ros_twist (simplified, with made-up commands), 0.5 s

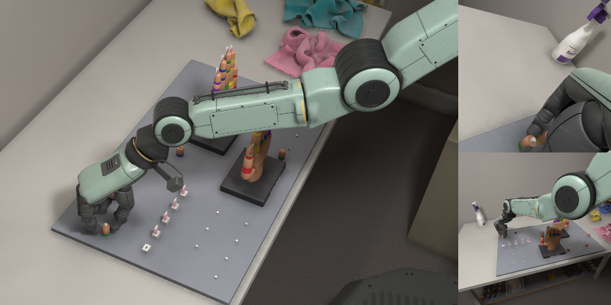R 780 196 36, 0 0 -100, 93 37 0, 5, tips 19 38 148, 21 72 150, 8 52 90, -13 49 80. Base. Camera 523 1120 1154, 3 -73 -69, -98 -14 10

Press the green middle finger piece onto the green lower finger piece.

twist: {linear: {x: 0.000, y: 0.000, z: -0.002}, angular: {x: 0.00, y: 0.00, z: 0.00}}
gripper: {position: 0.000}
thumb: {thumb_x: 0.004, thumb_y: 0.026, thumb_z: -0.009}
index: {index_x: 0.007, index_y: -0.031, index_z: -0.011}
middle: {middle_x: 0.000, middle_y: -0.001, middle_z: -0.007}
ring: {ring_x: 0.000, ring_y: 0.000, ring_z: -0.008}
cmd_vel: {linear: {x: 0.000, y: 0.000}, angular: {z: 0.000}}
